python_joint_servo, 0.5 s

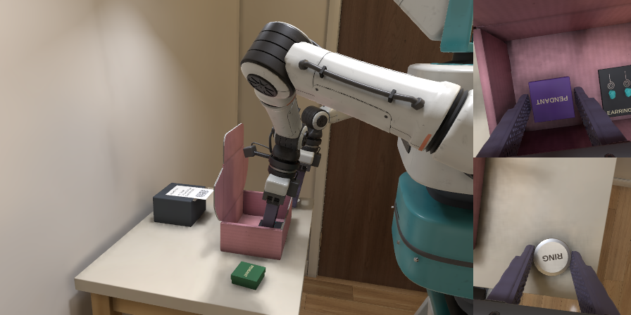R joints 80 81 -94 123 74 -71 40, 389 -354 838, 17 2 -98, 9 -100 0, 51. L joints 109 -11 -121 90 100 -58 101, 406 -86 841, 18 2 -98, 9 -100 0, 63. Torso joints 340. Base. Camera 218 682 1258, 31 -91 -27, -94 -33 2
right.servo_j([1.395, 1.419, -1.643, 2.155, 1.299, -1.243, 0.691])
right.gripper.move(0.051)
left.servo_j([1.902, -0.191, -2.118, 1.573, 1.749, -1.017, 1.757])
left.gripper.move(0.063)
torso.move(0.340)
base.move(0.000, 0.000, 0.000)

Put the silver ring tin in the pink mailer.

right.servo_j([1.458, 1.397, -1.573, 2.168, 1.381, -1.356, 0.705])
right.gripper.move(0.047)
left.servo_j([1.965, -0.151, -2.041, 1.597, 1.802, -1.089, 1.724])
